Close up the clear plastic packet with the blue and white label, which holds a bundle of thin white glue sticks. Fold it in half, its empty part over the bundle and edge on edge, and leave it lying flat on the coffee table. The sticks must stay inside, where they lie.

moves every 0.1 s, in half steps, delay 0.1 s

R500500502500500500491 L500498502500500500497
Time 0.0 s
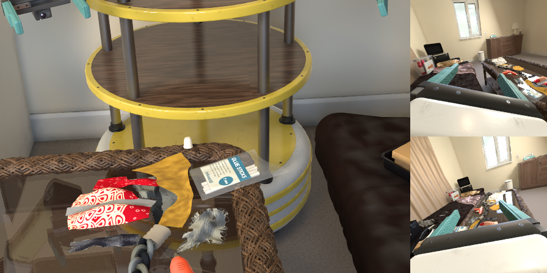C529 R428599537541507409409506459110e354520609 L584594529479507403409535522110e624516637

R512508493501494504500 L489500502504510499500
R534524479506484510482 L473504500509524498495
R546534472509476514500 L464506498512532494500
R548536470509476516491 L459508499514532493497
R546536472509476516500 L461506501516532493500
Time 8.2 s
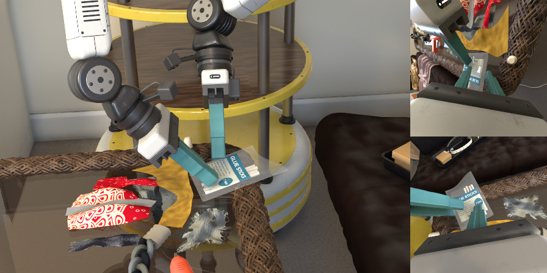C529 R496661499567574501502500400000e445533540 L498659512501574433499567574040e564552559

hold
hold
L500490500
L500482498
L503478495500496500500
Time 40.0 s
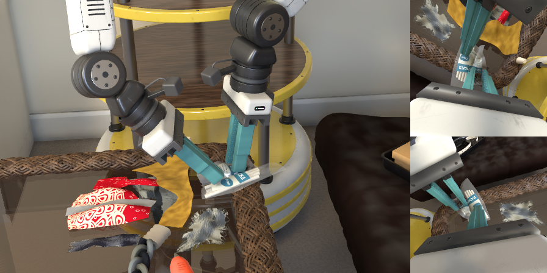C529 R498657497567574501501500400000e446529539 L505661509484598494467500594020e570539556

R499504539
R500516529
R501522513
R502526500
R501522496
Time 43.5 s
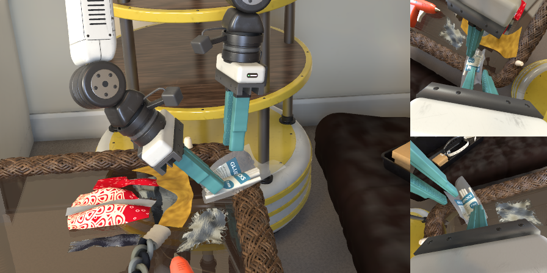C529 R498661493567574501501500400000e447537541 L504649507489597478468517593020e573530555

L502514509485490494500
L503518507483492494500
L500516502485498494500
L498508501491500496500
L500502502
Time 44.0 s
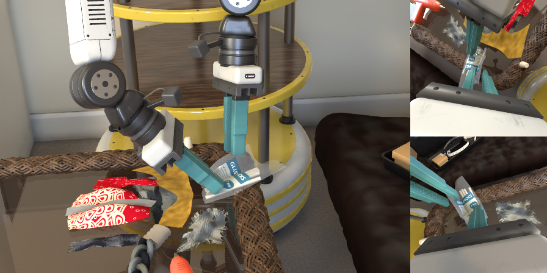C529 R498661493567574501501500400000e447537541 L505653508495594467464529589020e573536557

hold
L500498502500500500497
hold
hold
L500500500498500500497
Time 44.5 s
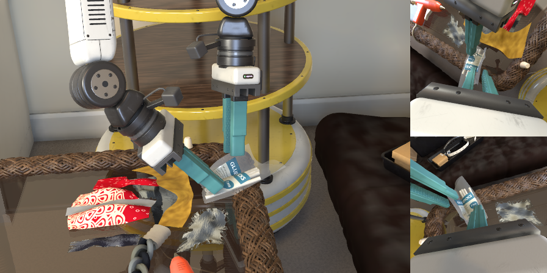C529 R498661493567574501501500400000e447537541 L505653508496594466464530588017e573536557

hold
L500498502500500500497
hold
L500498502500500500497
hold
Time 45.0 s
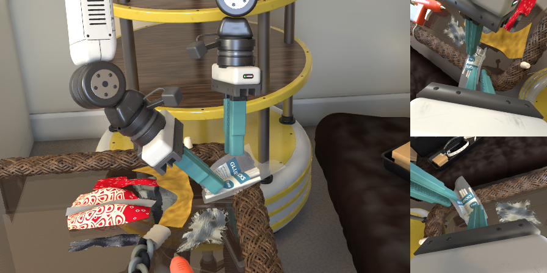C529 R498661493567574501501500400000e447537541 L505653508496594465464531588011e573537557

L500500502500500500497
hold
hold
L500498500
hold
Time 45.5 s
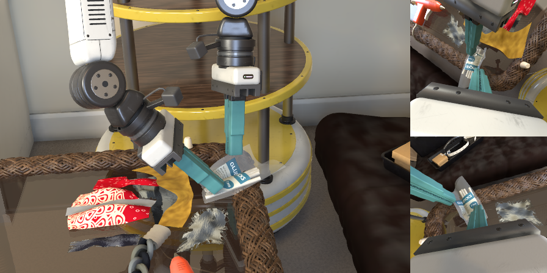C529 R498661493567574501501500400000e447537541 L505654508496594466464531588002e573537557

hold
hold
L503500497513502505500
L504500491526504510500
L505500489528502511500
L504506491528502511500
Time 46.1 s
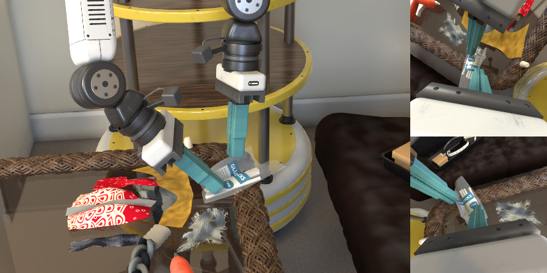C529 R498661493567574501501500400000e447537541 L505654506491597478464518592002e572533555

L502510492522502509500
L502510492515502508500
L504510493507502504500
L507510489
L507508487496500499500
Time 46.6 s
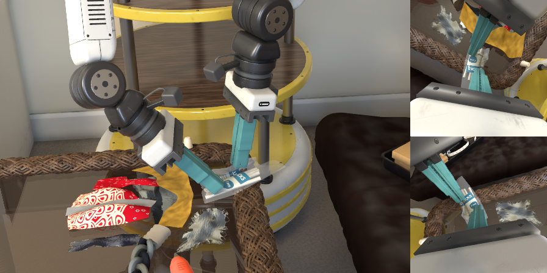C529 R498661493567574501501500400000e447537541 L507657503484598493465502594002e568534554

L505508489492500498500
L504508491491500496500
L503508497491500496500
hold
hold
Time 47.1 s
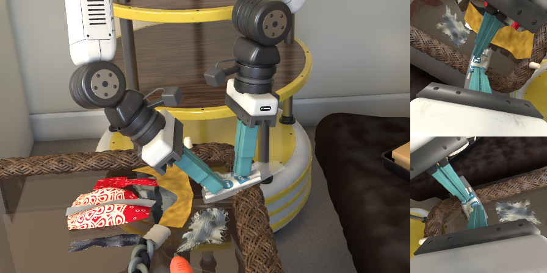C529 R498661493567574501501500400000e447537541 L508659501487598486466508593002e567534554

hold
hold
L500502502
hold
hold
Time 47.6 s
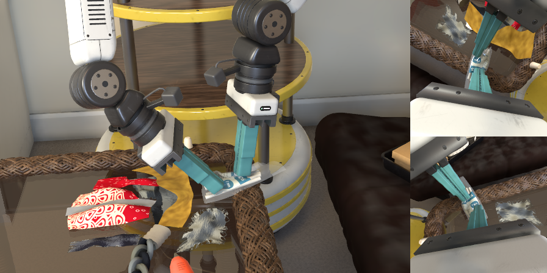C529 R498661493567574501501500400000e447537541 L508659500487598486466509593001e567534554

hold
hold
hold
hold
hold
hold
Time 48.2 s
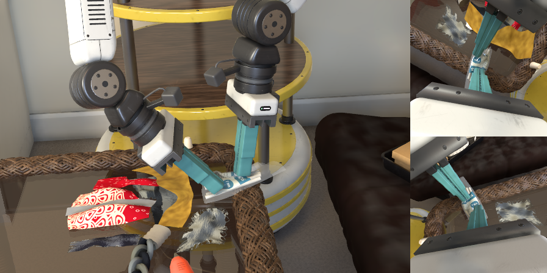C529 R498661493567574501501500400000e447537541 L508659500487598486466509593001e567534554

hold
hold
hold
hold
hold
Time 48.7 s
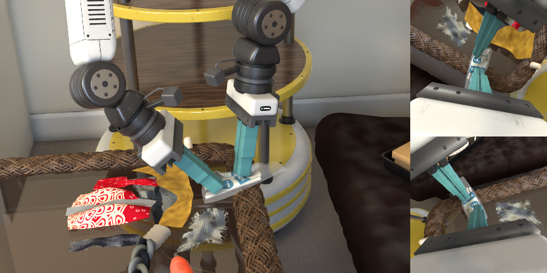C529 R498661493567574501501500400000e447537541 L508659500487598486466509593001e567534554

hold
hold
hold
hold
hold
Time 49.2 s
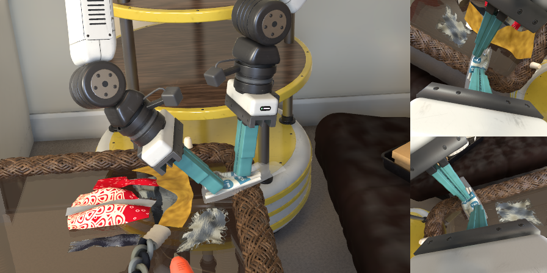C529 R498661493567574501501500400000e447537541 L508659500487598486466509593001e567534554

L500498502
hold
hold
hold
L500500502500500500520
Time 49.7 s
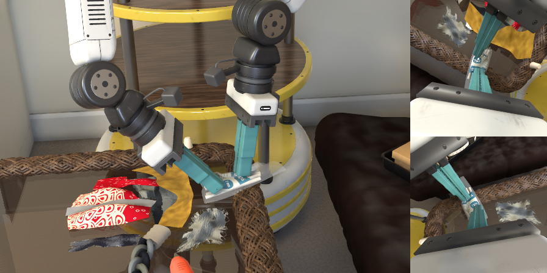C529 R498661493567574501501500400000e447537541 L508659500487598486466509593001e567534554

hold
hold
hold
L502500500498500500500
L501502502489500495500
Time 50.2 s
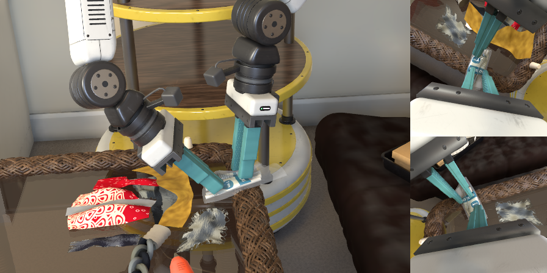C529 R498661493567574501501500400000e447537541 L508659500487598486466509593021e567534554

L501504506479500491500
L501506506478500491500
L499508504479500493500
L499506504486500497500
L499506504
